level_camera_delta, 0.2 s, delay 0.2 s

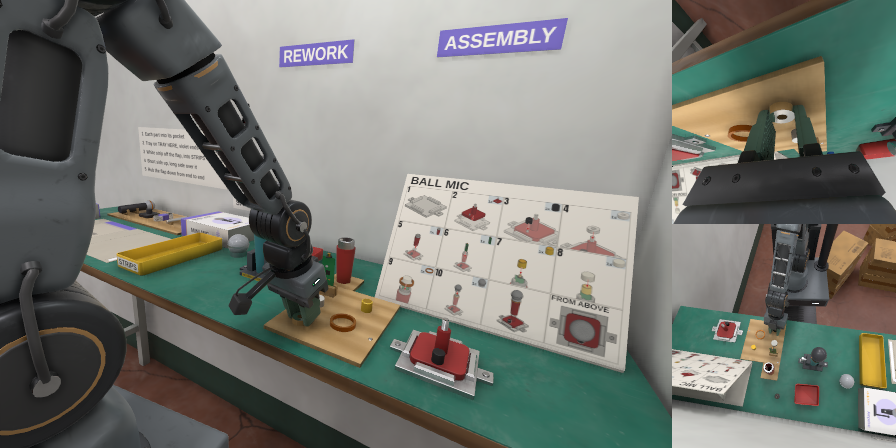R -40 292 501, 19 94 27, -81 0 59, 27. Base. Camera 319, 2 25 97, 100 -7 0

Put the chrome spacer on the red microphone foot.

R517475495500504500495
